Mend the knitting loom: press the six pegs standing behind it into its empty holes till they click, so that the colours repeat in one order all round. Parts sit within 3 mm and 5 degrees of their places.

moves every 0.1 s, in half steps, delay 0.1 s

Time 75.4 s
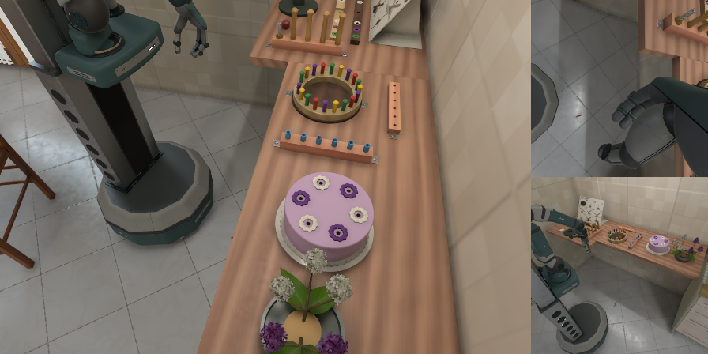C553 R436641473465586462574550546035t515522624i521572625m504572625e358534490

B440500500
B447500500
B457500500
B467500500
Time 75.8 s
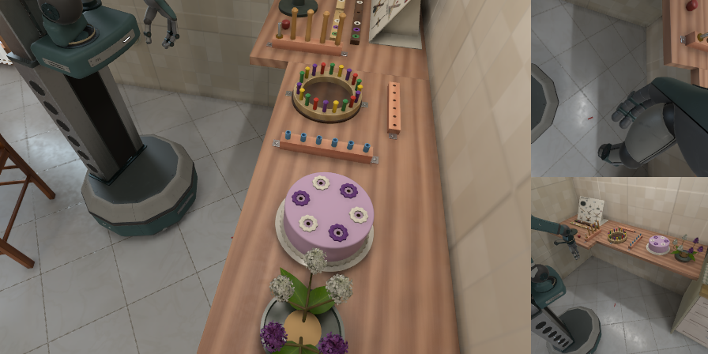C553 R416641483466586462574550546035t515522624i521572625m504572625e341534499

B479500500
hold
hold
hold
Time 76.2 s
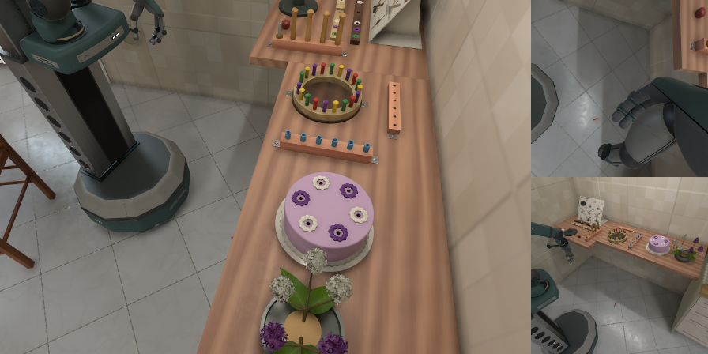C553 R407641487466586462574550546035t515522624i521572625m504572625e333534503

hold
hold
hold
hold
